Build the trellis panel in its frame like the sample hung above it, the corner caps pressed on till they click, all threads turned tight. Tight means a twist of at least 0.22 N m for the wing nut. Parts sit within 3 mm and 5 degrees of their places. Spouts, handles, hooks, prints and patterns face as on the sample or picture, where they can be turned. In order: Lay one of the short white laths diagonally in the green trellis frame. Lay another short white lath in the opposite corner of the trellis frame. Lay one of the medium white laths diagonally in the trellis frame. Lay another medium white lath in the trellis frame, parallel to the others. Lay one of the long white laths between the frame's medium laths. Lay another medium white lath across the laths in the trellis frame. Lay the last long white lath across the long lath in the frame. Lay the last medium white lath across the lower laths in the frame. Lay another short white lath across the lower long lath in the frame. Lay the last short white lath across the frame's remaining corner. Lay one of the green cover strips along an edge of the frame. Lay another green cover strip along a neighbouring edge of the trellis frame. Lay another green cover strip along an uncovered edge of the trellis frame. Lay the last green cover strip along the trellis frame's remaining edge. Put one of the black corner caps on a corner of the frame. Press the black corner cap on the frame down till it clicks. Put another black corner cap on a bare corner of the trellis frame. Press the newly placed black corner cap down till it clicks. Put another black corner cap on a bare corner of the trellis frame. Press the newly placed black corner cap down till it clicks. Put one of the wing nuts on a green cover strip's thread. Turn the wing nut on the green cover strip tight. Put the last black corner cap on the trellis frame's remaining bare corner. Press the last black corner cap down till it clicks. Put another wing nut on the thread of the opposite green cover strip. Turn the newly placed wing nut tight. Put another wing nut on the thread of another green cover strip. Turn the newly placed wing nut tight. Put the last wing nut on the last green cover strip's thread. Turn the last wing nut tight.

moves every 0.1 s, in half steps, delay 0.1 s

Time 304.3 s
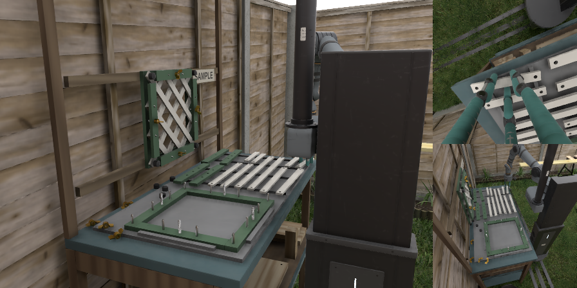C513 R599608644500600500493500400036e603484613

hold
hold
hold
R500494497
R501484494
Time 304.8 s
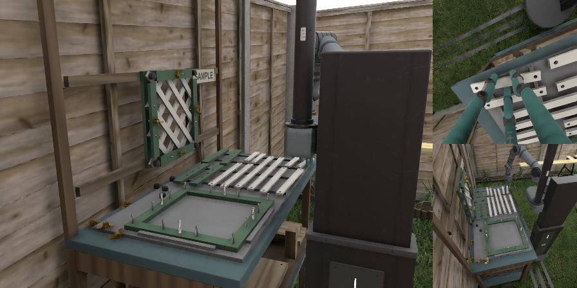C513 R599608644500600500493500400035e603484613

R500468490
R501454484
R501450482
R500452483
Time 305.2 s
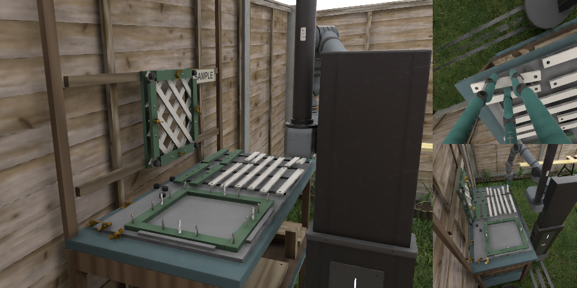C513 R599601642500600501493501400035e603478610

R499464488
R500478493
hold
hold
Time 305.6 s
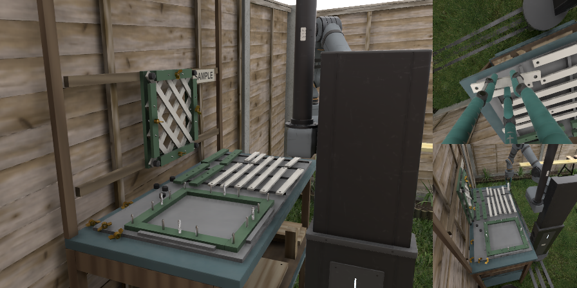C513 R599593639500600500493500400035e604471605

R500500500
hold
hold
B500500504
B501500511
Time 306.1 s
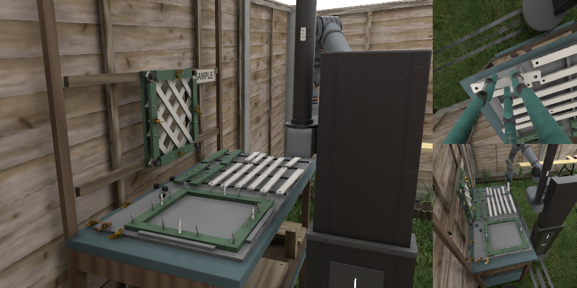C513 R599593639500600500493500400035e604471605

B502500518
B502500526
B502500533
B503500541
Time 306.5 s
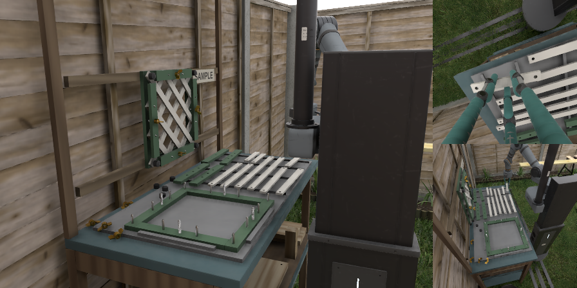C513 R592593639500600500498500400035e598471605

B504500547
B505499553
B505499558
B505499564
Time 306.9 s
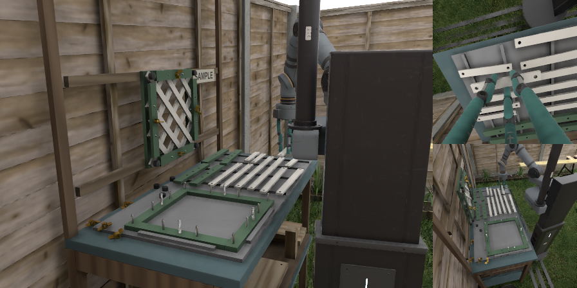C513 R573593638500600500512500401035e584471605

B506498568
B507498573
B507498576
B507497578
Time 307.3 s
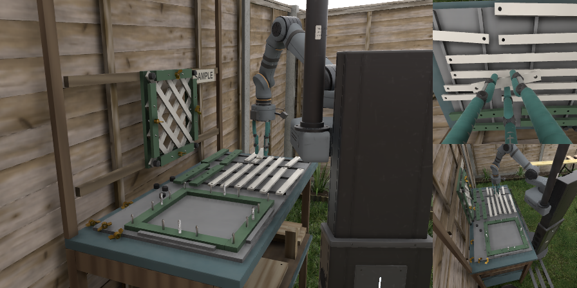C513 R545593630500600500533500405035e563471601

B507497580
B507496581
B506495582
B506496582
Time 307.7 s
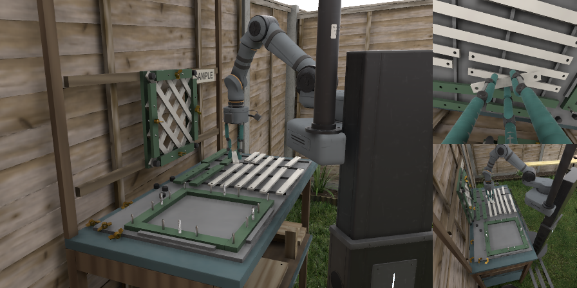C513 R513593612500600500557500418035e536471587

B506496581
B505494580
B505494578
B505495574
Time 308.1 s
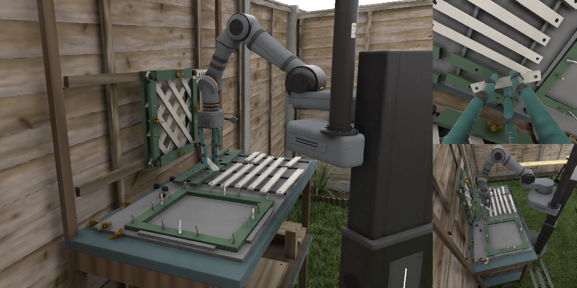C513 R493593592500600500574500432035e523471574

B504495570
B503495567
B502495561
B502495556
